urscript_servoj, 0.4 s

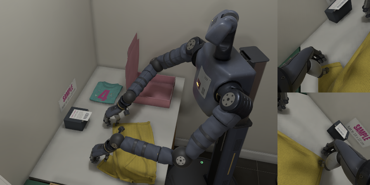R joints 37 39 -62 97 17 -67 66, 553 -198 24, -1 0 -100, 99 -14 -1, 23, tips 15 28 124, 21 67 125, 4 66 125, -13 67 121, -28 69 109. L joints 39 9 -41 65 29 -55 3, 642 42 25, 0 0 -100, -87 50 0, 24, tips 15 -27 125, 21 -66 125, 4 -66 125, -13 -67 122, -28 -69 109. Torso joints 729. Base. Camera 639 1026 1264, -15 -76 -63, -98 19 0
servoj([0.6372, 0.6885, -1.0782, 1.6935, 0.3005, -1.1623, 1.1437]) # right
rq_move(193) # right
set_thumb([0.015, 0.028, 0.124]) # right
set_index([0.021, 0.067, 0.125]) # right
set_middle([0.004, 0.066, 0.125]) # right
set_ring([-0.013, 0.067, 0.121]) # right
set_little([-0.028, 0.069, 0.109]) # right
servoj([0.6874, 0.1559, -0.7240, 1.1389, 0.5071, -0.9634, 0.0485]) # left
rq_move(191) # left
set_thumb([0.015, -0.027, 0.125]) # left
set_index([0.021, -0.066, 0.125]) # left
set_middle([0.004, -0.066, 0.125]) # left
set_ring([-0.013, -0.067, 0.122]) # left
set_little([-0.028, -0.069, 0.109]) # left
set_torso([0.729])
set_base([0.000, 0.000, 0.0000])

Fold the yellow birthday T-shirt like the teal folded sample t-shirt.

servoj([0.6284, 0.6834, -1.0803, 1.6815, 0.2885, -1.1487, 1.1481]) # right
set_index([0.021, 0.066, 0.125]) # right
set_ring([-0.013, 0.066, 0.121]) # right
servoj([0.6824, 0.1519, -0.7258, 1.1235, 0.5043, -0.9452, 0.0441]) # left
rq_move(190) # left
set_index([0.021, -0.067, 0.125]) # left
set_middle([0.004, -0.067, 0.126]) # left
set_base([0.000, 0.000, 0.0001])
